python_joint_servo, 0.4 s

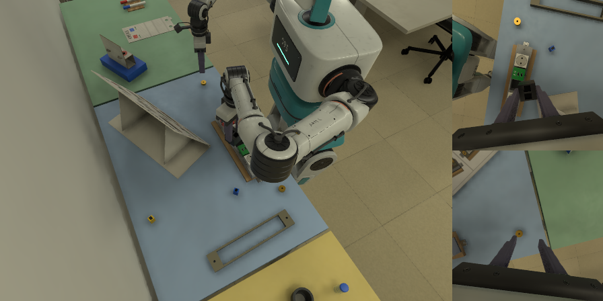R joints 108 80 -122 124 -96 76 -126, 346 -358 91, 0 0 -100, -19 -98 0, 59. L joints 102 30 -103 126 95 -79 -140, 318 84 151, 0 1 -100, 82 57 1, 44. Torso joints 387. Base. Camera 490 630 947, -14 -51 -85, -97 25 1
right.servo_j([1.882, 1.399, -2.131, 2.156, -1.668, 1.326, -2.194])
right.gripper.move(0.059)
left.servo_j([1.788, 0.515, -1.790, 2.203, 1.660, -1.381, -2.449])
left.gripper.move(0.044)
torso.move(0.387)
base.move(0.000, 0.000, 0.000)

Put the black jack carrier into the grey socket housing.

right.servo_j([1.883, 1.399, -2.130, 2.157, -1.667, 1.328, -2.192])
left.servo_j([1.717, 0.381, -1.834, 2.236, 1.547, -1.327, -2.628])
left.gripper.move(0.034)
